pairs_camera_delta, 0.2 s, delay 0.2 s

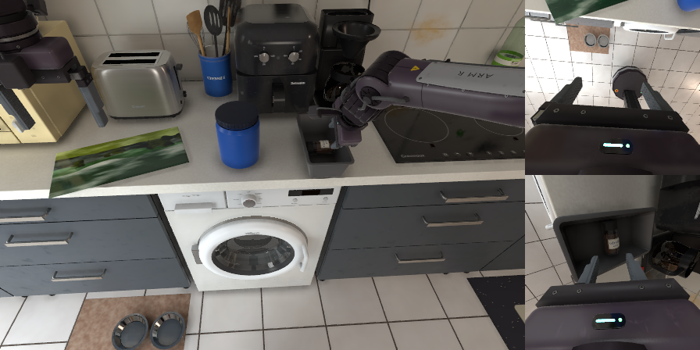R 196 -108 741, -3 18 98, -4 -98 18, 49. L -328 -92 448, 0 70 72, 100 -4 4, 110. Camera 1482, 0 -70 -72

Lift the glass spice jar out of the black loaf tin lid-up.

R: position x=-1 y=-1 z=+25 rotation rx=-4.8 ry=+0.4 rz=-0.3 | L: position x=+0 y=+0 z=+0
